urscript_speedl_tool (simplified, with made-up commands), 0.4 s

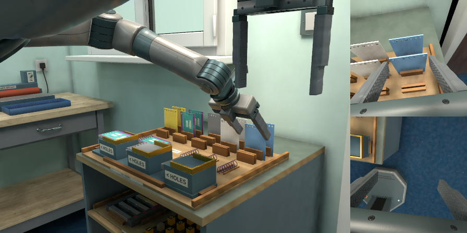R 169 70 528, 0 100 0, 69 0 -72, 128. L 226 264 899, 51 71 48, 69 0 -73, 86. Base. Camera 360, -1 23 97, 100 3 0

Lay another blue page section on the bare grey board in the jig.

right: speedl(in_tool([0.000, 0.000, 0.000, 0.00, 0.00, 0.00]), a=5)
right: rq_move(0)
left: speedl(in_tool([0.000, 0.000, 0.001, 0.00, 0.00, 0.00]), a=5)
left: rq_move(120)
set_base([0.000, 0.000, 0.000])
